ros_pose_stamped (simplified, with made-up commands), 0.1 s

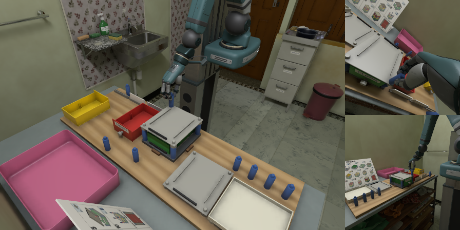R 6 -417 1003, 0 -1 -100, -16 -99 1, 13, tips 15 32 124, 23 58 125, 8 61 125. Base. Camera 458 -989 1486, -48 62 -63, 78 62 2
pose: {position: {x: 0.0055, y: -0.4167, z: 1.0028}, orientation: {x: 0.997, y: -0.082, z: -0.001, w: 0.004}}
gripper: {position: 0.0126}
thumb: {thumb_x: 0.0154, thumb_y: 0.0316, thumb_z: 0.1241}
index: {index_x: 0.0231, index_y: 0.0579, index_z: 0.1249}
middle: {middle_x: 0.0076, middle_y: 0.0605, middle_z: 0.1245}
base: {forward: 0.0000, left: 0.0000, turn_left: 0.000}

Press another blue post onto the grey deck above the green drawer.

pose: {position: {x: 0.0063, y: -0.4158, z: 1.0018}, orientation: {x: 0.997, y: -0.081, z: 0.001, w: 0.000}}
gripper: {position: 0.0000}
thumb: {thumb_x: 0.0159, thumb_y: 0.0351, thumb_z: 0.1231}
index: {index_x: 0.0231, index_y: 0.0564, index_z: 0.1244}
middle: {middle_x: 0.0070, middle_y: 0.0590, middle_z: 0.1240}
